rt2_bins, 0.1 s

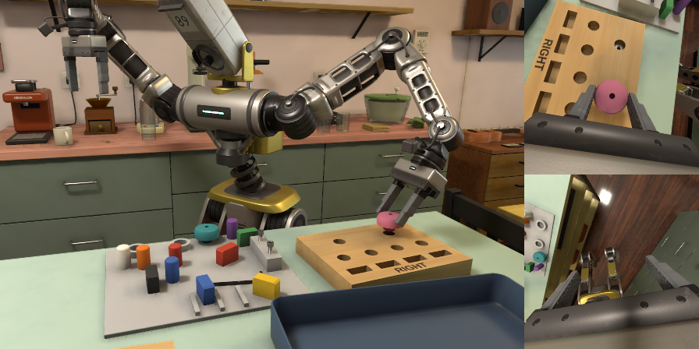R 358 -185 324, 0 0 -100, 0 -100 0, 110. L 131 509 78, 49 -33 -81, -56 -83 0, 53. Base. Camera 1003 766 408, -80 -54 -27, -56 83 1

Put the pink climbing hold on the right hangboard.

0 128 128 128 128 128 128 0 128 128 128 128 128 128 155 128 128 128
